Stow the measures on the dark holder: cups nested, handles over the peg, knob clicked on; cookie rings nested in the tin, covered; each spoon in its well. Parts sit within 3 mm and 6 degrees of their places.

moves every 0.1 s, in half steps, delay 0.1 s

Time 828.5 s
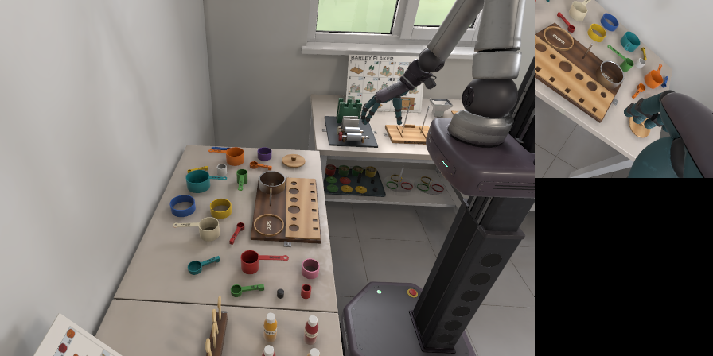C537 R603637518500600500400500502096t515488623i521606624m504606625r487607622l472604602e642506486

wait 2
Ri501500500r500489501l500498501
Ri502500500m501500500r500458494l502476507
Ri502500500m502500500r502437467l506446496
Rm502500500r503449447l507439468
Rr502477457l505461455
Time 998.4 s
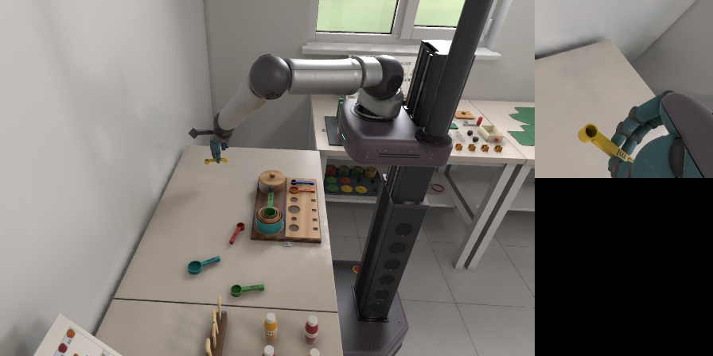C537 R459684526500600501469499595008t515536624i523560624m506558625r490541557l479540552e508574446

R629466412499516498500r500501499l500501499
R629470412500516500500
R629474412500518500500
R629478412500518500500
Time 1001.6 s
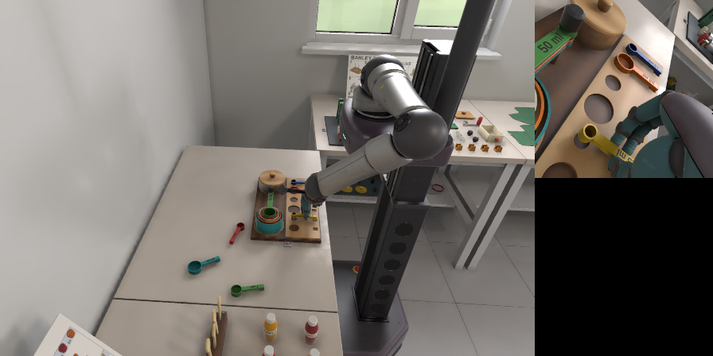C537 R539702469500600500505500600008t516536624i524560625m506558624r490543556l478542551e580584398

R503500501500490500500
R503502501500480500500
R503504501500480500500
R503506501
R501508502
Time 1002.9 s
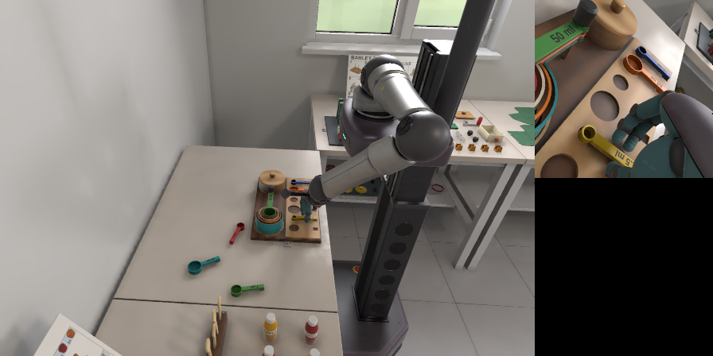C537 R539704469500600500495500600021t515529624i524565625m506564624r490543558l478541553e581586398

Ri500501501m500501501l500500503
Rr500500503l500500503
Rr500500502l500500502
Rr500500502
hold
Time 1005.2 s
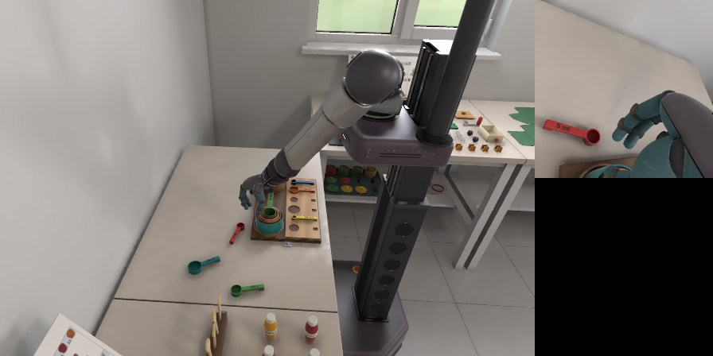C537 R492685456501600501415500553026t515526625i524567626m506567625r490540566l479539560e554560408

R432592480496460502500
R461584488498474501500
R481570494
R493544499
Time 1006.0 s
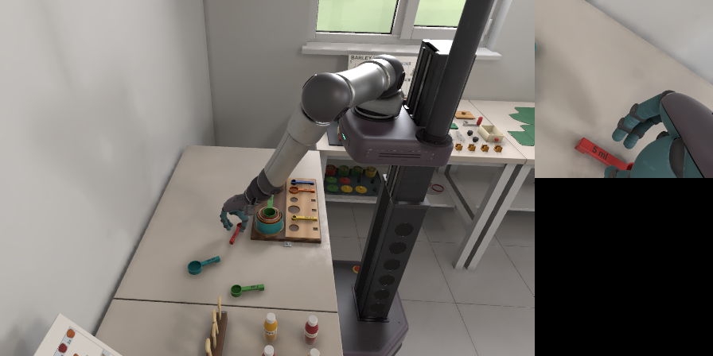C537 R480702452500600500405500532026t515526625i524567626m506567625r490540566l479539560e535573415

hold
R503508501499500503500
R503516501t500505500i500496500m500495500
R504526498t500505499i500497499m500498499l500500499
R503532501t500504500i500496500m500496500
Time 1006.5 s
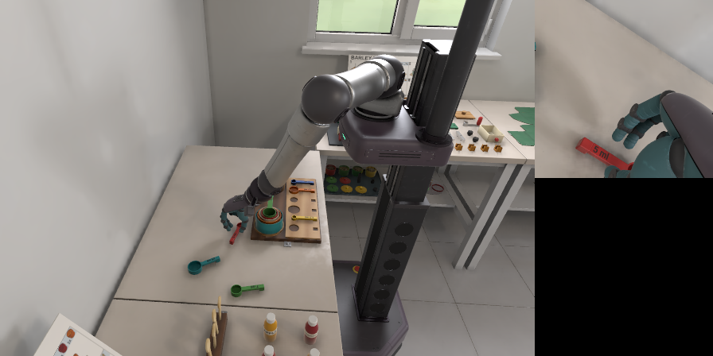C537 R480703452500600500405500532025t515527625i524566626m506566625r490540566l479539560e535575415

R503528501t500503499i500497499m500498499
R501520502t500503500i500496500m500496500
Rt499504500i500495500m500496500l500500501
hold
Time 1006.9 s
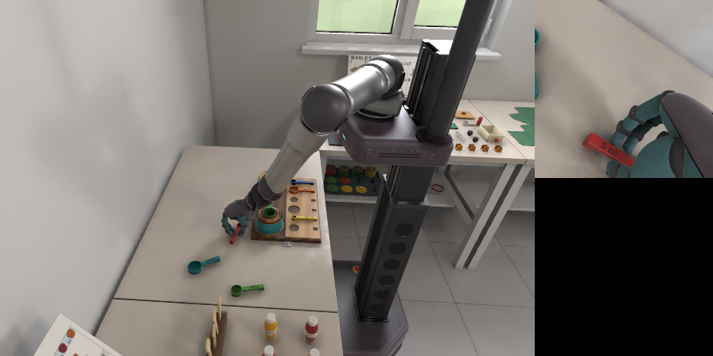C537 R480708452499600500405499532016t516531624i524562625m506563625r490540566l478539559e535579414

Rt500504500i500496500m500496500
Rt500501500i500499500m501500500
Rt501505498i499498499m500498499r500500499l501501499
R503500501t501509497i499496498m500497498r500500497l501500497
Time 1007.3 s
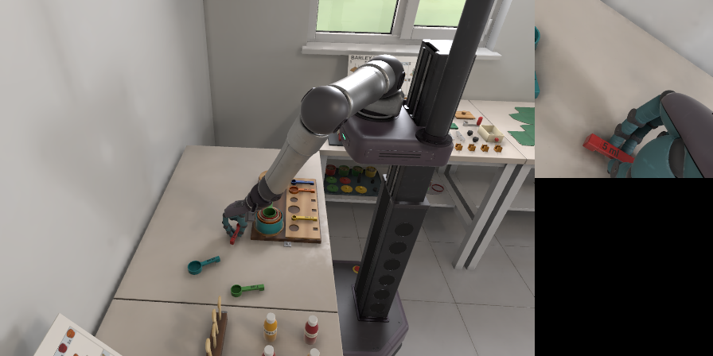C537 R480708452499600500405499532010t515534625i524558626m506559625r490540566l478539560e535580414

Rt501511496i499495498m500496498l501500497
R501496502t501510497i499494498m500495498r500500497l501500497
R500480504500498500500r500500497l501500497
R495458509500492500500r500500497
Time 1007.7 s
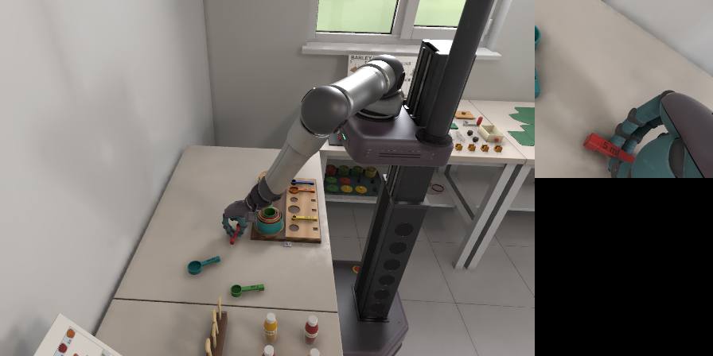C537 R480708452499600500405499532008t515535624i524558625m507559625r490540562l479539556e535580414

R483430520500480500500r500500497l500500498
R470410535500464500500r500500497l500500498
R453400554500440500500e413388614
R448402570500422500500r499501498l500501498e400390650
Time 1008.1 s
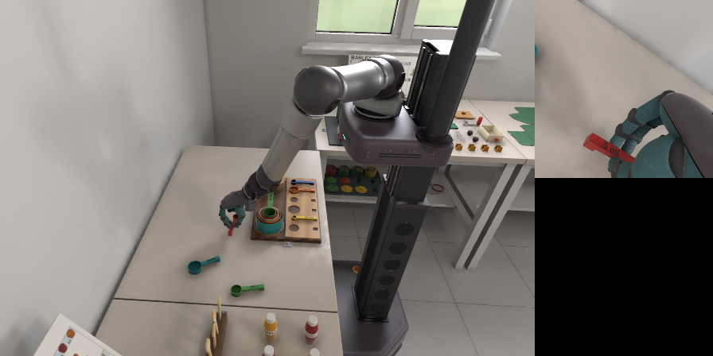C537 R477699455499600500402499521008t515535624i523558625m507559625r491540559l479539554e531571419

R457412581500408500500e403402666
R477424585498402501500e417422666
R514436587497398499500r500501499l500501499e436444647
R550446584497398499500
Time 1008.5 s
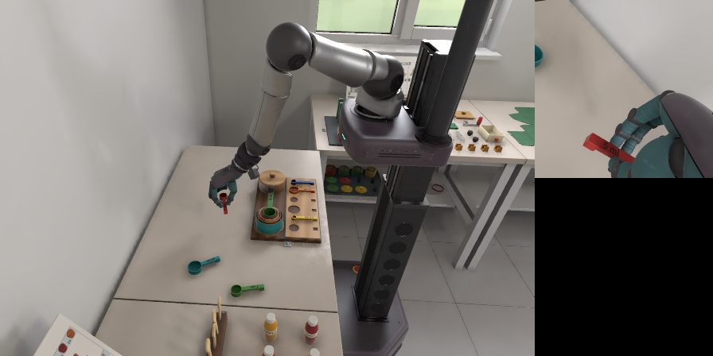C537 R470686466499600501403499475008t515535624i523558625m507558625r490540557l479540552e517556441

R590456583499402498500
R619464575499408498500r500502499l500501499
R638472568499418498500
R650476560498426496500
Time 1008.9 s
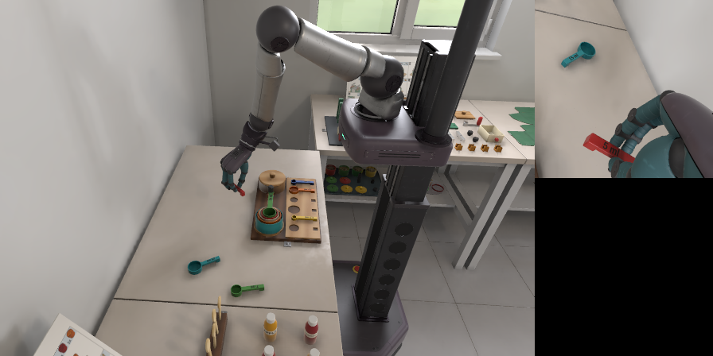C537 R482679478499600501427500431008t515535624i523558625m507558625r490542556l478542551e511551457

R653480554498432496500e481514538
R655484549498438496500e480522532
R656490546499442498500e478530528
R656496541499444498500e476538532
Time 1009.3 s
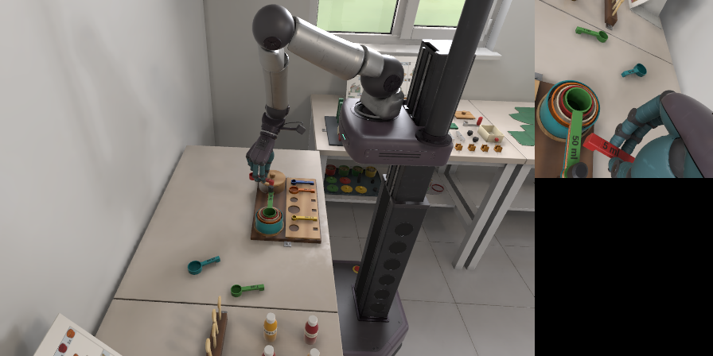C537 R505676486499600501456500410008t515535624i523558625m507558625r490543556l478542551e508551464

R654512540499448498500e469558537
R646534535499452498500e464582544
R627570531499460498500e458610550
R605598524499468498500e459632549
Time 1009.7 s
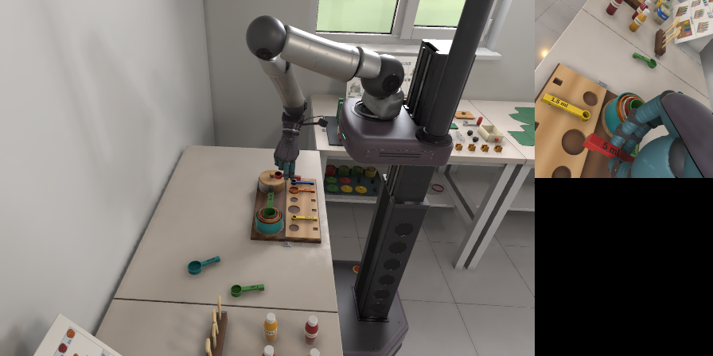C537 R528678492499600500481500402008t515535624i523558625m507558625r490543556l478542551e504558469

R576614518500476500500e468640544
R553614512500484500500
R530596507
R517574503
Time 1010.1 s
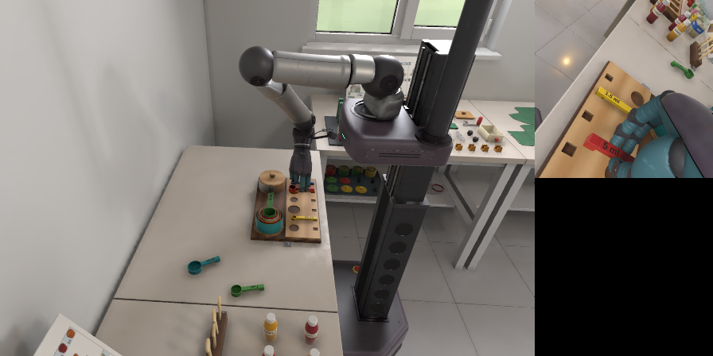C537 R539695495499600500494500400008t515535624i523558625m507558625r490543556l478542551e498578476

R508546503500498500500
hold
R503510501
hold
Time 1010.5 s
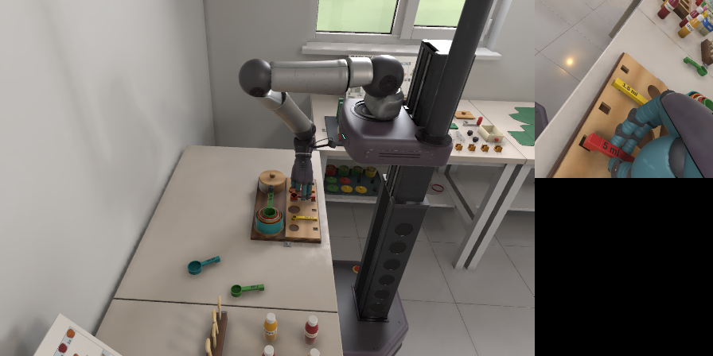C537 R540702495500600500495500400008t515535624i523558625m507558625r490543556l478542551e497587479

hold
hold
R502502499500504500500
R502504499500506500500
hold
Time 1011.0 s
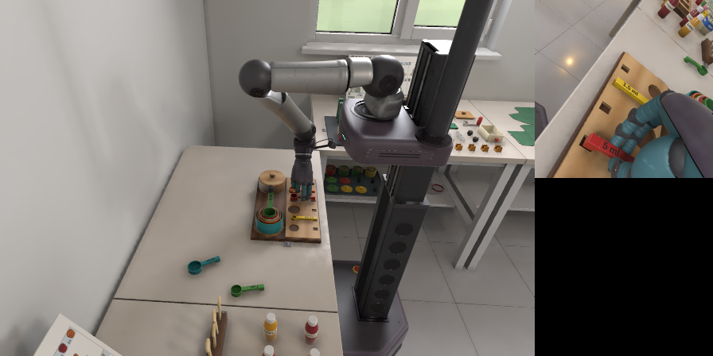C537 R540703495500600500494500400008t515535624i523558625m507558625r490543556l478542551e497588479

R502504499
R502506499
R502506499t502507498i500496499m499496499
R503506501t501502500i500499500m500499500
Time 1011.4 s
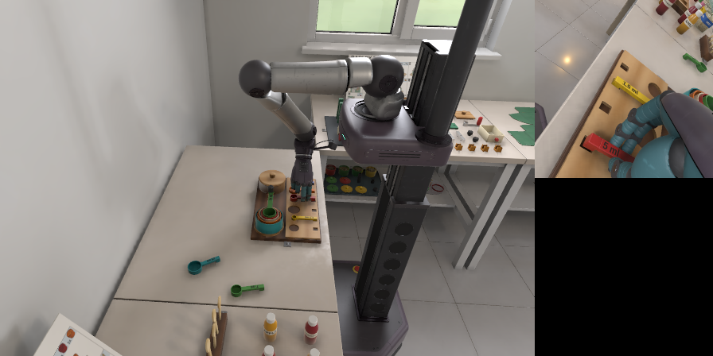C537 R540703495500600500493500400008t515535624i523558625m507559625r490543556l478542551e497588480

Rt500499500i500501500m500501500
Rt499497500i499503500m500503500
Rt500495500i500505500m500505500
Rt500493500i500508500m500507500r500500503l500498504
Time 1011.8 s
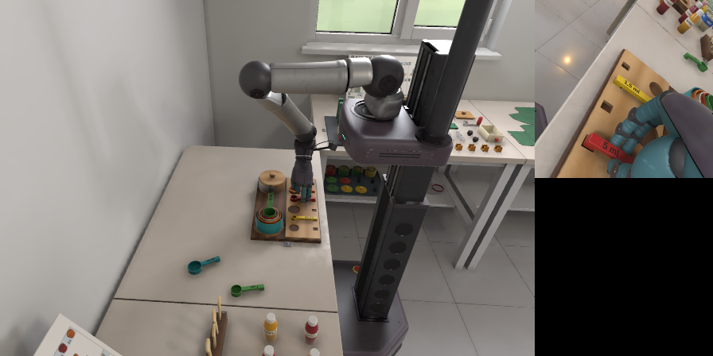C537 R540704495500600500493500400013t515533624i523560625m506561625r490543556l478542551e497589480

Rt500495500i500506500r500499504l500499503
Rr500498507l501498506
Rr500499504
Rr499501504l500500503
